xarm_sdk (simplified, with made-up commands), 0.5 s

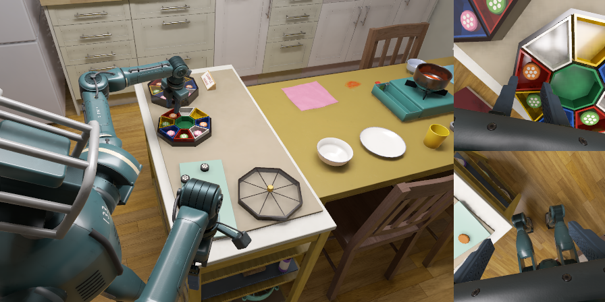R 352 21 254, 0 0 -100, 0 -100 0, 110. L 62 730 85, -18 11 -98, 83 -51 -21, 34. Base. Camera 438 -337 937, -10 71 -70, 98 18 5
right.set_servo_cartesian([351.8, 21.2, 253.8, -180.0, 0.0, 0.0])
right.set_gripper_position(850)
left.set_servo_cartesian([61.7, 730.4, 84.6, -168.0, -0.1, 58.5])
left.set_gripper_position(266)
base.move(0.0, 0.0, 0.0)

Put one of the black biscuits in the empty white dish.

left.set_servo_cartesian([129.0, 645.0, 86.3, -172.3, 1.1, 50.7])
left.set_gripper_position(325)
base.move(-0.2, 0.2, 0.0)
